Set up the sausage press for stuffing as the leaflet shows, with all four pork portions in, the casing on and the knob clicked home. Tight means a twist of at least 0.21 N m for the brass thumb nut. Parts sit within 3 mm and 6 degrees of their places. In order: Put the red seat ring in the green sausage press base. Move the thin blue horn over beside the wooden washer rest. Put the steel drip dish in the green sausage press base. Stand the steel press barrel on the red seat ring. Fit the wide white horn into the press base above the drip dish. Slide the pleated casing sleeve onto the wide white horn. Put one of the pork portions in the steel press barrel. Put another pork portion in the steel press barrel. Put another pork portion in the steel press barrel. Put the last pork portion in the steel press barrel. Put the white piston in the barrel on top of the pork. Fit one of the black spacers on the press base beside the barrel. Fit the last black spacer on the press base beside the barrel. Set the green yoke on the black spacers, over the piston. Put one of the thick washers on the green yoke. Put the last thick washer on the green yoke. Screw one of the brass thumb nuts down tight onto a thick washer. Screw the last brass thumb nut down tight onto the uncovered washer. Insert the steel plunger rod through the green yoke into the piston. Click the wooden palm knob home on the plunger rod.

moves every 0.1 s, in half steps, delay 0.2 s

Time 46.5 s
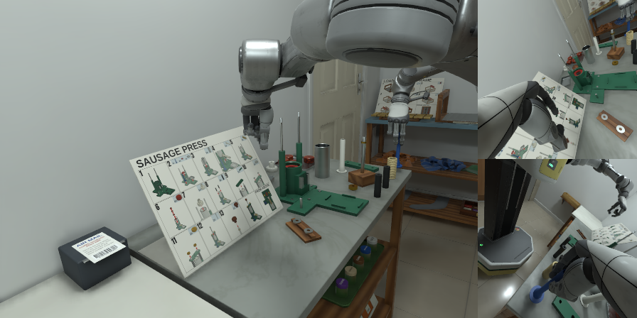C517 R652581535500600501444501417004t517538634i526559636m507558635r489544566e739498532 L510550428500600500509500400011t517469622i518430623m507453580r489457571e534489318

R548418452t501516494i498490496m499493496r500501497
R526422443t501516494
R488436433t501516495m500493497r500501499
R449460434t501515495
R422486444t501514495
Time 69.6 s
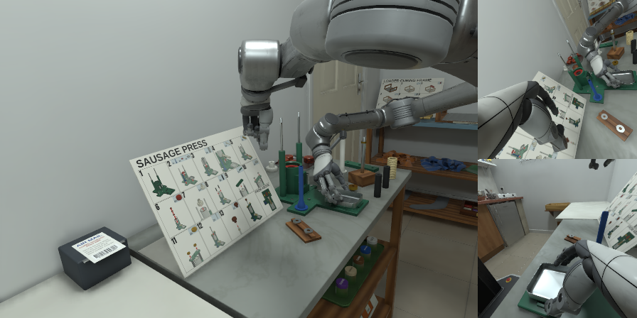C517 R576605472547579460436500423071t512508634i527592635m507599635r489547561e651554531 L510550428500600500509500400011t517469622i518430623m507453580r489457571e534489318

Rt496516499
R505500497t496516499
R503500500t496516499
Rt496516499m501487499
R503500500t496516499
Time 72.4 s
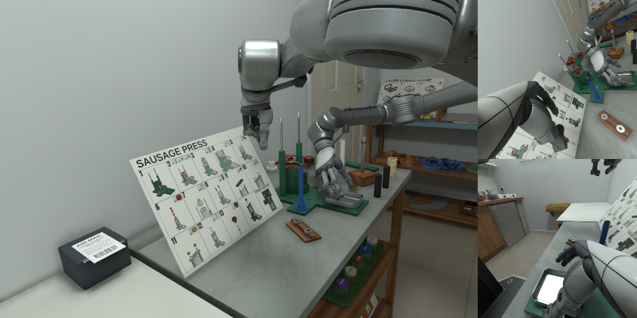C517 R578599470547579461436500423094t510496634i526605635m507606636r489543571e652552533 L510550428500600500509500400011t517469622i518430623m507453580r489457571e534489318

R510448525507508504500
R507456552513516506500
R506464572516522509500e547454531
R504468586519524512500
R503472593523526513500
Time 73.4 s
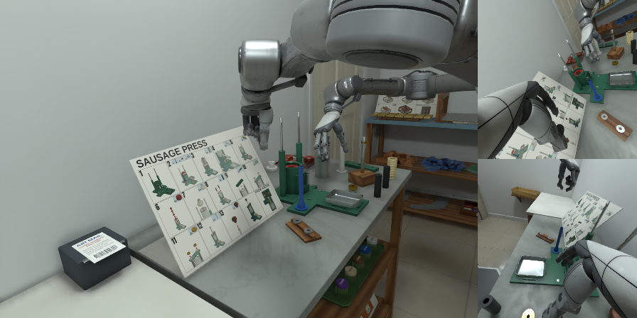C517 R579578503522594474414506450094t510496634i526605635m507606636r489543571e674532545 L510550428500600500509500400011t517469622i518430623m507453580r489457571e534489318

R502474591523526513500
R501474589523526513500e536474505
R502480582522524511500
R501488571519522512500
R500504551515516508500
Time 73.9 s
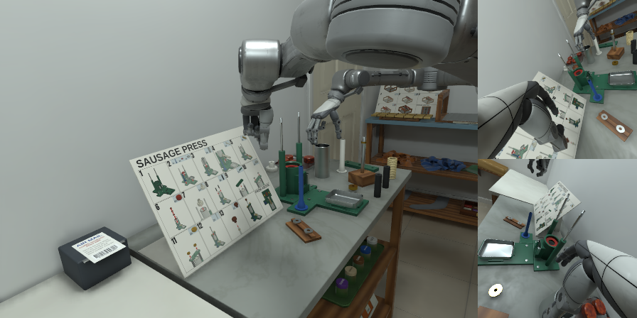C517 R578572529506599490403504474094t510496634i526605635m507606636r489543571e686525547 L510550428500600500509500400011t517469622i518430623m507453580r489457571e534489318

R500520527509510505500
R501526511
R502520504504502501500
R503512500
R503506500
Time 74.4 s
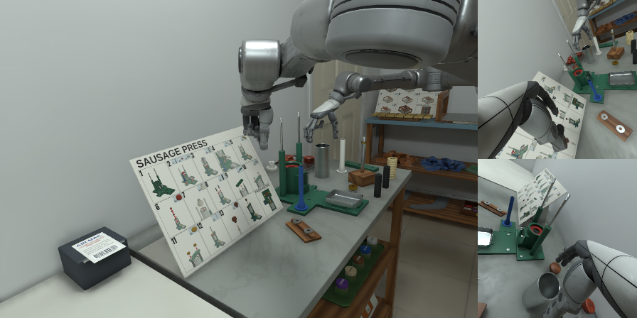C517 R577575539501600499401501485094t510496634i526605635m507606636r489543571e690525548 L510550428500600500509500400011t517469622i518430623m507453580r489457571e534489318

R503502500
hold
hold
hold
R500514500499502501500t500503500i500496500m500497500
R500530500t501504500i500494500m500496500
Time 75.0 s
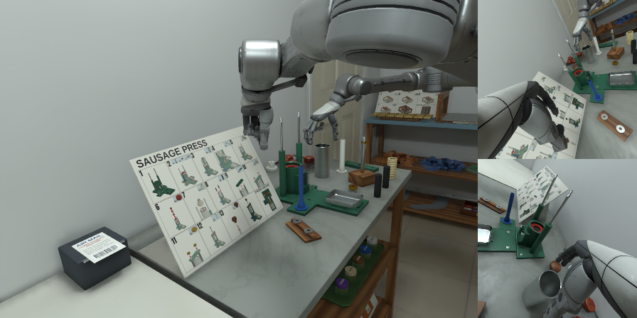C517 R578576539501600500401501485094t510496634i526605635m507606636r489543571e690526547 L510550428500600500509500400011t517469622i518430623m507453580r489457571e534489318

R500536500t501504500m500496500
R501534499501500501500i500499500m500500499
R501528499t500505501i500497501m500497500r500500499
R501518499t500501500i500499500m500499500r499500500
Rt500502500i500498500r499500500
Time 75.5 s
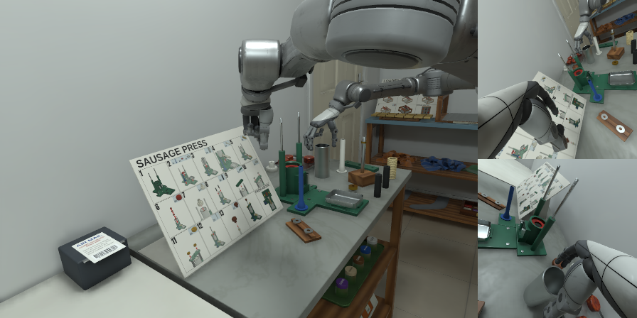C517 R577584539500600500401500486085t510500634i526600635m507602635r489543571e690531547 L510550428500600500509500400011t517469622i518430623m507453580r489457571e534489318

Rt500508500i500496500m500496500r500500498
Rt500499500i500501500m500499500r501500500
Rt500498500
Rt500499500i500499500m500499500
Ri500496500m500495500
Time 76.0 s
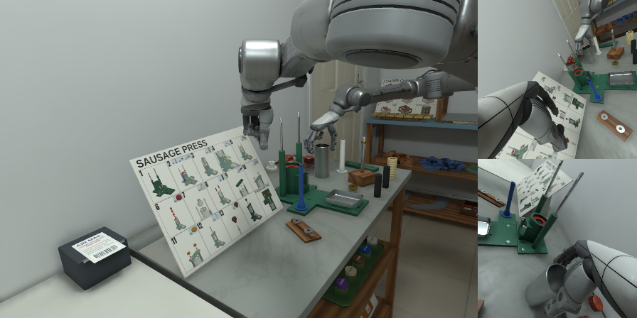C517 R577586539500600500401500486075t511507634i526596636m507599635r489544570e690532547 L510550428500600500509500400011t517469622i518430623m507453580r489457571e534489318

hold
Rt500502500i500496500m500495500
Rt500502500i500496500m500495500
Ri500496500m500495500
Rt500502500i500496500m500495500
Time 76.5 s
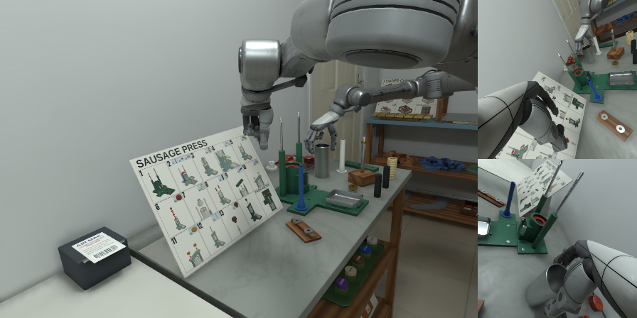C517 R577586539500600500401500486073t511505634i526594636m507594635r490543571e690532547 L510550428500600500509500400011t517469622i518430623m507453580r489457571e534489318

Rt500502500i500496500m500495500
Rt500502500i500496500m500495500
Rt500503500i500495500m500495500
Ri500495500m500495500
Rt501503500i500500499m501500500
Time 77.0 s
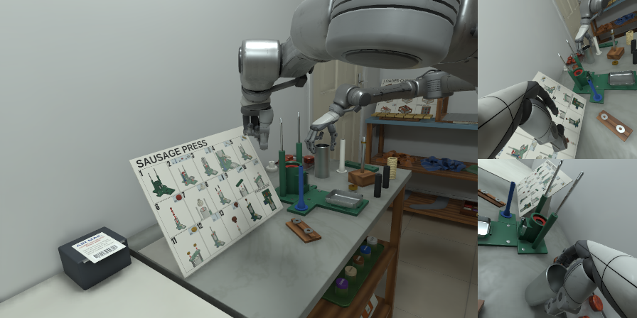C517 R577586539500600500401500486062t512508634i526587636m506586636r490543571e690532547 L510550428500600500509500400011t517469622i518430623m507453580r489457571e534489318

Rt501503500i500501500m500501500
Rt501503500
Rt501504500
Rt501505500
Rt501505500
Rt500501500m500499500
Rt501515498i499492499m500492498r500500499
Rt502530494i499484498m500484496r500500497
R501496499t504540488i498479496m500480493
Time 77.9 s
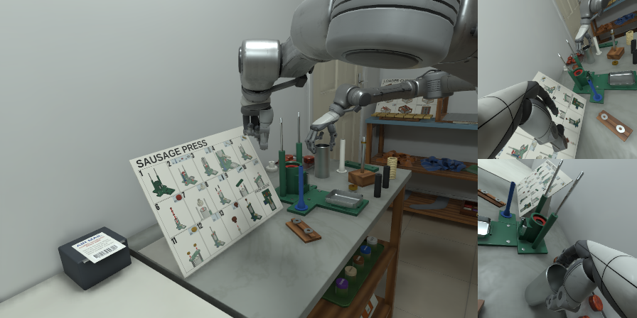C517 R577586539500600500401500486055t513515634i526587636m506586636r490543571e690532547 L510550428500600500509500400011t517469622i518430623m507453580r489457571e534489318

R503482497t503539488m500481494r500500497
R501466496t504541488i498478496m499479494r500500497
R504448490t504540488r500500497
R504436480500502500500t504540488r500500497
R508432461500504500500t504540488m500479494r500501497
R511434443500506500500t504541488r500501497e500468503
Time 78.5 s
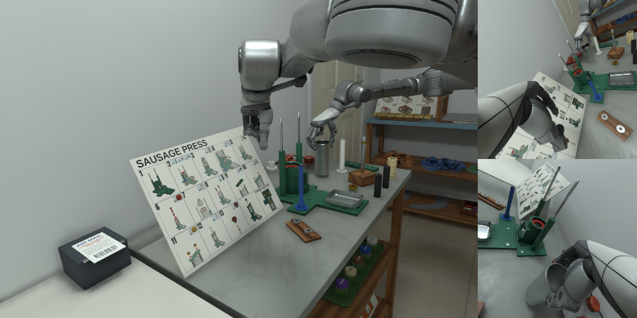C517 R577581539500600500401500486051t513517634i526585636m506584635r490544566e691529547 L510550428500600500509500400011t517469622i518430623m507453580r489457571e534489318

R514434427500506500500t504541488r500501497
R515430420500506500500t504541488
R516430418500508500500t504541488r499501498
R515430417499508499500t503541488
R509430414499506499500t503541488r499502499
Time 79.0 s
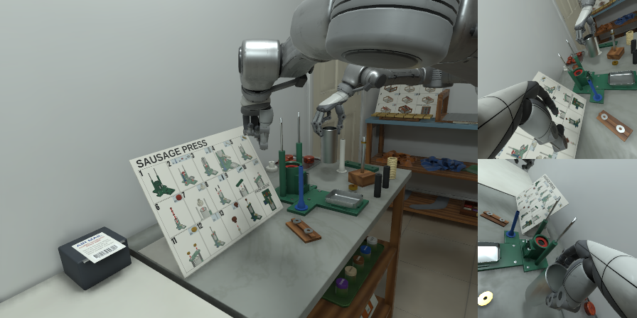C517 R580564523499600501400500491051t513517634i526585636m506584635r490545561e691521548 L510550428500600500509500400011t517469622i518430623m507453580r489457571e534489318

R498434415499508499500t503541488
R474444418500508500500t503541488r500501500
R447458424500508500500t503541488
R424474438499508499500t503541488
R412488451500508500500t503541488
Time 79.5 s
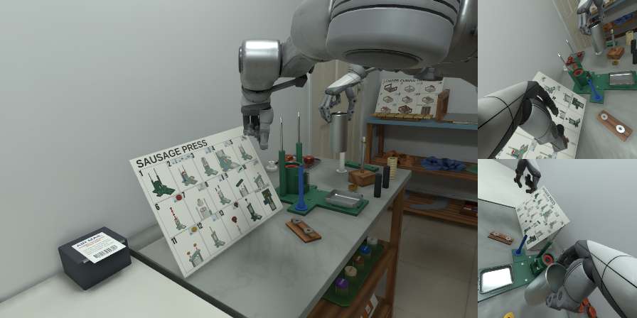C517 R580548501500600500400500499051t513517634i526585636m506583635r488547560e680514547 L510550428500600500509500400011t517469622i518430623m507453580r489457571e534489318

R413500471499506501500t503541488
R420510491500504503500t503541488e429510474
R431516514t503541488e451512483
R441524530500502503500t503541488e467516486
R449528540t503541488
